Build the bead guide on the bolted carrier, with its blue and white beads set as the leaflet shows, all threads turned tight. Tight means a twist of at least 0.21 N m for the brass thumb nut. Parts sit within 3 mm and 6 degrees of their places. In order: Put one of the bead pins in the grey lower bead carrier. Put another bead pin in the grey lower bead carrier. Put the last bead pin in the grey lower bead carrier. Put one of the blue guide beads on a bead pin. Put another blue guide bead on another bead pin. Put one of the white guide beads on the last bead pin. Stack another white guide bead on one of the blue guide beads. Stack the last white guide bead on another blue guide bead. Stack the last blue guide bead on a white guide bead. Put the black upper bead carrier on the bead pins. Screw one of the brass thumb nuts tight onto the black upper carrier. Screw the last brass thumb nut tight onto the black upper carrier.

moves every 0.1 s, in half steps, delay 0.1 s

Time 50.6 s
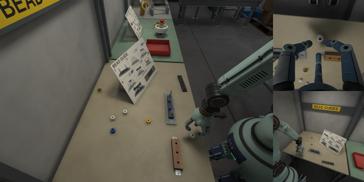C545 R575659335500600500449500414040t500472647i524514647m476514647e621521326

R502540494
R501522498
R500508500
R500502500
hold
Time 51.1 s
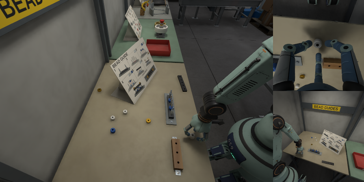C545 R576667334500600501449500414040t500472647i524514647m476514647e612525327

hold
R499502502
R498506503
R498508503
R498510503
R499510502
R500510500
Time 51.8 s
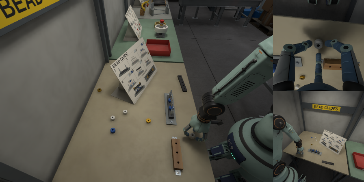C545 R575668334500600500449500414040t500472647i524514647m476514647e610526327

R500512500
R500512500
R500510500
R501510498
R500508500
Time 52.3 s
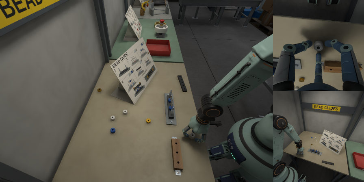C545 R575671334500600500449500414040t500472647i524514647m476514647e607528328

hold
hold
hold
Rt500505500i496498500m504497500
hold
Rt500505500i496498500m504497500
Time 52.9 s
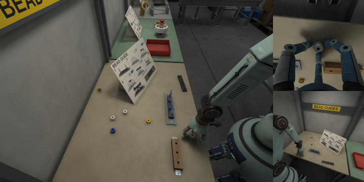C545 R575672334500600500449500414036t500475647i523513647m478513647e606528328

Rt500505500i496498500m504498500
Rt500505500i496498500m504498500
Rt500505500i496498500m505498500
Rt500501500i500499500m505497500
Rt500503498i496497498m504498498
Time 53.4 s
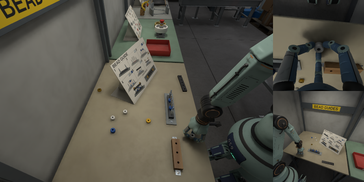C545 R575672334500600500449500414025t500481647i518511647m482510647e606528328

Rt500507496i490494495m508495495
Rt500509496i488494495m509495495
R500492500i489495495
R500476500t500507497
R498452506
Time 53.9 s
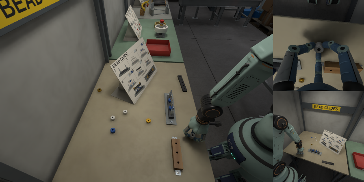C545 R575671334500600500449500414022t500482646i518510646m483510646e606528328

R494428518500502500500
R487420535498504499500
R476428557498504499500t500508497i489493495m510494495
R468444575500504500500t500509496i488493494m512493494
R463462585t500510496i486492493m513493493
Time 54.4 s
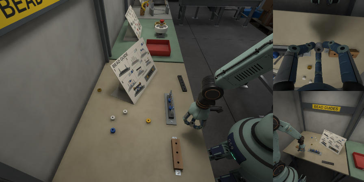C545 R571652344500600499447499415022t500482646i518510646m483509646e621521327

R461472591501504498500
R462478593501504498500
R460480592502504501500
R461480591502504501500
R464482583502504501500
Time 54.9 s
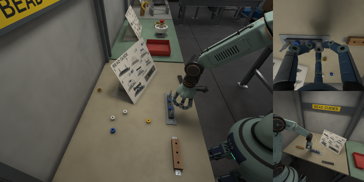C545 R560645369500600499444499417022t500482646i517510646m484509646e617524335

R469488569502504501500
R477496555
R485506534
R494510515
R499506504
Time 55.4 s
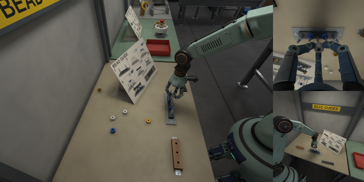C545 R554644383500600499442499418022t500482646i517510646m484509646e610528342

hold
hold
R498506499
R497512500
R499520502
R499528502
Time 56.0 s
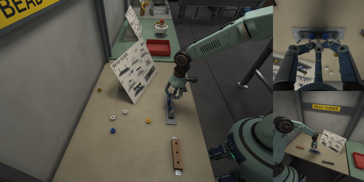C545 R554646384499600500442500418022t500482646i517510646m484509646e609529343

R500536500
R500542500
R500542500
R500542500
R500532500
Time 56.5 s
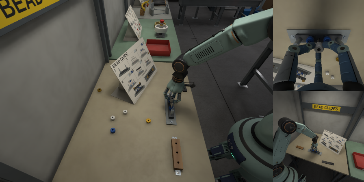C545 R554656384500600500442500418022t500482646i517510646m484509646e604532346

R500522500
R500512500
hold
hold
hold
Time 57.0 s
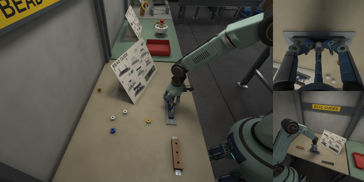C545 R554661384499600500442500418023t500482646i518510646m483510646e602535348

Rt500505498i493496497m507497497
Rt500501500i499500500m501500500
Rt500498500i502501500m498501500
Rt500496500i503502500m497502500
Rt500491500i507504500m493504500
Rt500492500i506503500
Ri503502500m496502500
hold
